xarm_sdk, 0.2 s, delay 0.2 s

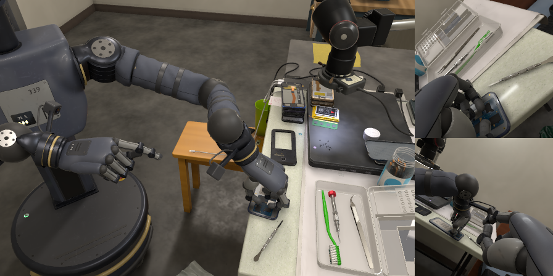R 490 148 136, 22 54 -81, 54 63 56, 0, tips 33 78 94, 29 110 121, 5 40 64, -10 38 59, -22 37 54. L 621 392 3, 0 0 -100, -80 -60 0, 5, tips 18 -33 106, 18 -62 107, 7 -44 74, -10 -40 66, -21 -39 60. Camera 960 58 624, -65 36 -66, 50 86 -2
right.set_servo_cartesian([489.6, 148.2, 135.8, 145.5, -8.7, 145.5])
right.set_gripper_position(0)
right.move_thumb(32.8, 77.6, 94.4)
right.move_index(28.6, 109.8, 121.2)
right.move_middle(5.4, 40.5, 64.3)
right.move_ring(-9.8, 37.8, 58.7)
right.move_little(-21.7, 37.2, 54.4)
left.set_servo_cartesian([621.1, 391.6, 3.0, 179.8, 0.0, -52.9])
left.set_gripper_position(44)
left.move_thumb(17.6, -32.8, 106.1)
left.move_index(18.3, -62.0, 107.4)
left.move_middle(6.7, -43.6, 74.4)
left.move_ring(-9.9, -40.1, 66.4)
left.move_little(-21.5, -39.0, 60.1)

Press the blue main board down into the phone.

right.set_servo_cartesian([489.7, 148.0, 136.0, 145.5, -8.7, 145.5])
right.move_thumb(33.0, 77.7, 95.1)
right.move_index(28.6, 109.1, 121.1)
right.move_middle(5.4, 39.7, 64.1)
right.move_ring(-9.8, 37.9, 58.6)
right.move_little(-21.9, 37.3, 54.9)
left.set_servo_cartesian([620.3, 393.1, -0.2, 179.8, 0.0, -52.9])
left.move_thumb(18.1, -32.4, 105.5)
left.move_middle(6.1, -43.7, 74.2)
left.move_ring(-10.7, -40.2, 65.9)
left.move_little(-21.0, -38.4, 59.5)
